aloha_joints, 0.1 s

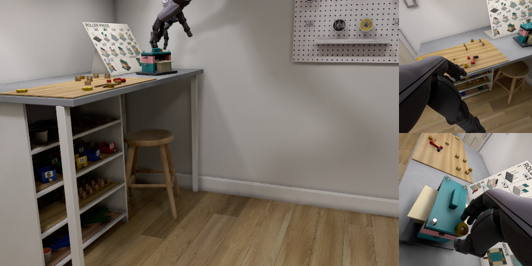R joints -10 47 81 83 -55 -69, 360 -501 937, 0 -2 -100, 69 72 -1, 38, tips 15 20 124, 23 73 125, 5 73 125, -11 40 66, -27 38 59. L joints -55 14 135 38 -46 -8, 159 199 1003, -11 -40 -91, -98 21 3, 96, tips 15 12 123, 26 -105 124, 5 -106 125, -16 -106 122, -40 -102 103. Torso joints 767. Base. Camera -93 1647 998, 11 -96 -24, -99 -11 -1
[-0.959, 0.247, 2.358, 0.663, -0.802, -0.139, 1.00, 0.015, 0.012, 0.123, 0.026, -0.105, 0.124, 0.005, -0.106, 0.125, -0.016, -0.106, 0.122, -0.040, -0.102, 0.103, -0.172, 0.820, 1.406, 1.456, -0.963, -1.206, 0.40, 0.015, 0.020, 0.124, 0.023, 0.073, 0.125, 0.005, 0.073, 0.125, -0.011, 0.040, 0.066, -0.027, 0.038, 0.059, 0.767, 0.000, 0.000, 0.000]

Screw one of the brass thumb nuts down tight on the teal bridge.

[-0.959, 0.249, 2.358, 0.663, -0.801, -0.138, 1.00, 0.015, 0.012, 0.123, 0.026, -0.105, 0.124, 0.005, -0.106, 0.125, -0.016, -0.106, 0.122, -0.040, -0.102, 0.103, 0.080, 0.742, 1.161, 1.415, -1.394, -1.696, 0.40, 0.015, 0.020, 0.124, 0.023, 0.073, 0.125, 0.005, 0.073, 0.125, -0.011, 0.040, 0.066, -0.027, 0.038, 0.059, 0.767, 0.000, 0.000, 0.000]
